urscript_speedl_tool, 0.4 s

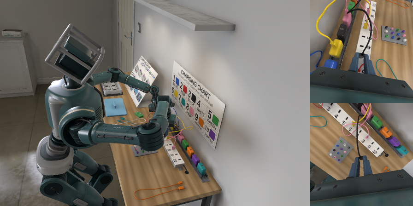R 99 736 1003, 11 98 16, 96 -6 -29, 11. L 88 846 1275, 22 73 -65, -95 0 -32, 16. Base. Camera 910, 3 49 87, 100 -6 0

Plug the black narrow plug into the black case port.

speedl(in_tool([0.000, 0.000, 0.000, 0.00, 0.00, 0.00]), a=5) # right
rq_move(255) # right
speedl(in_tool([-0.017, 0.001, 0.024, 0.00, 0.00, 0.00]), a=5) # left
rq_move(254) # left
set_base([0.000, 0.000, 0.000])
